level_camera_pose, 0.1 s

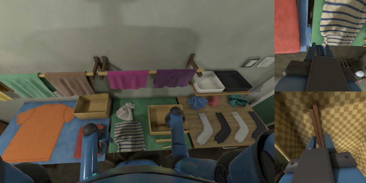R 264 880 342, 0 100 0, -5 0 100, 34. L -201 803 188, 26 97 -3, 96 -26 6, 33. Base. Head -3 52. Camera 1684, 0 78 62, 100 0 0
R566720335500600500495500600034 L450701297526597497596474506033 B500500500 E500500

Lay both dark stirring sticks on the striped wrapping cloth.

R566721336500600500495500600030
